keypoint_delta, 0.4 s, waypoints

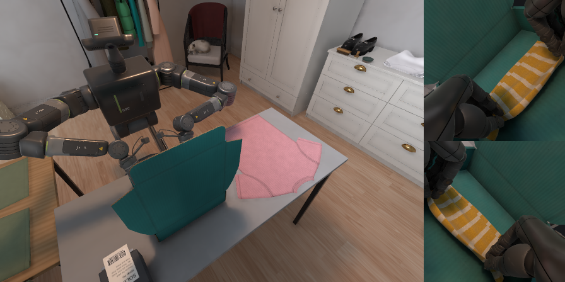R -247 730 449, 6 100 1, 77 -4 -63, 0, tips 15 40 126, 19 52 126, 4 48 127, -13 47 122, -28 50 110. L -118 733 533, -4 100 -5, -30 4 95, 0, tips 15 -42 125, 20 -54 127, 3 -48 126, -12 -47 121, -27 -49 110. Base. Camera 782, -1 71 71, 100 1 0

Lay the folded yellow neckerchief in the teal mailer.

R489522515499499501499499501t503527490i501484494m501492496r500500500l500500500 L488519518499501504502501496t502477490i500515494m501506497r500500500l500500500 B500500500
